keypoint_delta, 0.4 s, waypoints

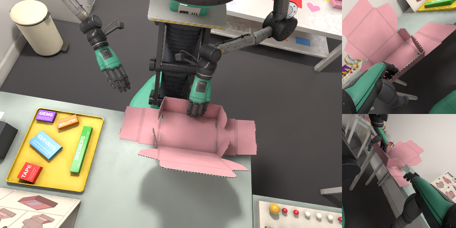R -135 729 484, 17 94 -30, 51 -34 -79, 96, tips 16 -36 106, 21 129 107, 4 130 108, -12 131 104, -31 125 83. L 160 743 393, 1 100 -1, 18 1 98, 63, tips 15 -8 125, 21 -86 126, 4 -86 125, -13 -86 122, -28 -88 109. Base. Camera 1524, 9 90 42, 99 -10 0

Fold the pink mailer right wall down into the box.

R504571523516501475497477476t499500500m500500500r500500500l500500500 L515489469518489545494511504t500512500i500489500m500489500r500489500l500491496 B500500500
